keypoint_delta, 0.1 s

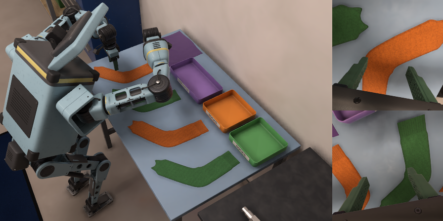R -99 1190 1318, 1 100 0, 37 0 -93, 72. L -326 1231 1404, 0 100 0, -46 0 89, 71. Base. Camera 2167, -2 76 65, 100 3 0

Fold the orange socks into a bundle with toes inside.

R484512548507500498494500502 L474503522508499499490500501 B500500500
